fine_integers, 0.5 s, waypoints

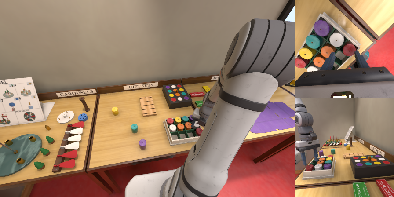R 358 -209 87, 0 0 -100, -69 -72 0, 57. Base. Camera 5 138 705, 71 -10 -69, -14 -99 0
35778,-20907,8720,-29160,11645,61,5671,0,0,0

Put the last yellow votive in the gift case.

44092,-4106,9212,-29155,11628,76,6375,0,-1,-5
